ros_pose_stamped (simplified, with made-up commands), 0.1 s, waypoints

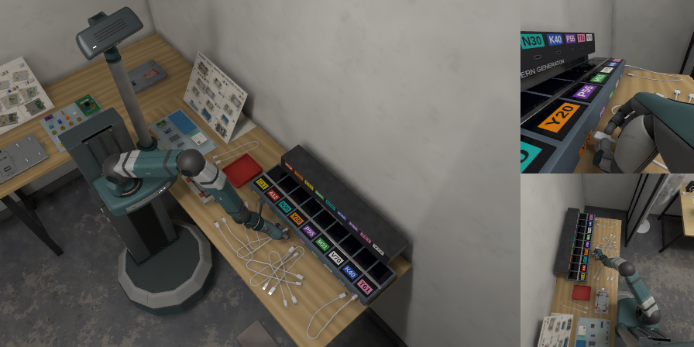R 552 443 28, 2 65 -76, 100 -3 1, 2, tips 18 34 106, 18 58 108, 6 45 63. Base. Camera 1183 -140 1703, -46 34 -82, 63 78 -3
pose: {position: {x: 0.5523, y: 0.4431, z: 0.0283}, orientation: {x: -0.673, y: -0.655, z: -0.248, w: 0.238}}
gripper: {position: 0.0020}
thumb: {thumb_x: 0.0177, thumb_y: 0.0344, thumb_z: 0.1060}
index: {index_x: 0.0184, index_y: 0.0577, index_z: 0.1082}
middle: {middle_x: 0.0060, middle_y: 0.0450, middle_z: 0.0631}
base: {forward: 0.0000, left: 0.0000, turn_left: 0.000}

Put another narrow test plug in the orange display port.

pose: {position: {x: 0.5520, y: 0.4471, z: 0.0283}, orientation: {x: -0.672, y: -0.656, z: -0.248, w: 0.238}}
gripper: {position: 0.0001}
thumb: {thumb_x: 0.0186, thumb_y: 0.0414, thumb_z: 0.1028}
index: {index_x: 0.0197, index_y: 0.0510, index_z: 0.1047}
middle: {middle_x: 0.0060, middle_y: 0.0450, middle_z: 0.0639}
base: {forward: -0.0007, left: 0.0000, turn_left: 0.000}
